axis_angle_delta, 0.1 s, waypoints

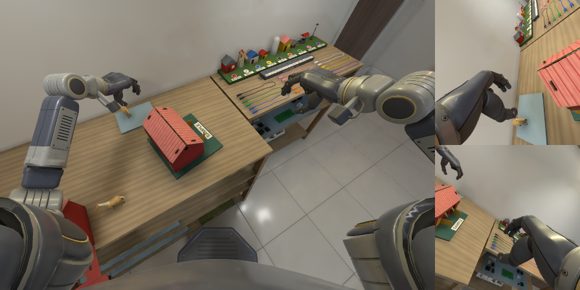R 470 -214 1159, 33 18 -93, 80 46 38, 48, tips 15 15 125, 24 78 126, 6 78 125, -10 40 66, -21 39 60. L 612 338 1039, 32 13 -94, -82 52 -21, 48, tips 15 -15 125, 24 -78 126, 6 -78 126, -10 -41 66, -22 -39 59. Base. Head 0 58. Camera 102 0 1509, 53 0 -85, 0 -100 0

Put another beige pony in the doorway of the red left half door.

right position: 0.0 -0.1 0.0; gripper: 4.8; thumb: 0.0 0.0 0.0; index: 0.0 0.0 0.0; middle: 0.0 0.0 0.0; ring: 0.0 0.0 0.0; little: 0.0 0.0 0.0
left position: 1.9 3.5 -3.2; rotation: 0.78 0.06 -0.62 8.9; thumb: 0.0 0.0 0.0; index: 0.0 0.0 0.0; ring: 0.0 0.0 0.0; little: 0.0 0.0 0.0
base: 0.0 0.1 0.0
head: 0.1 0.0
